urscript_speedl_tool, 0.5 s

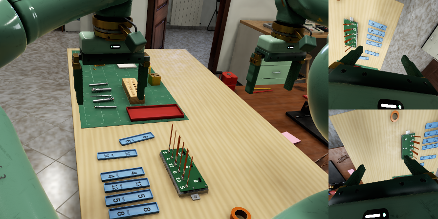R 289 264 641, 0 100 0, -93 0 -36, 110. L -78 262 512, 0 100 0, -93 0 -36, 110. Camera 559, 5 48 87, 99 -10 0

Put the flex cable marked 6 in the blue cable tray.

speedl(in_tool([-0.003, 0.000, 0.034, 0.00, 0.00, 0.00]), a=5) # right
rq_move(0) # right
speedl(in_tool([-0.003, 0.000, 0.034, 0.00, 0.00, 0.00]), a=5) # left
rq_move(0) # left
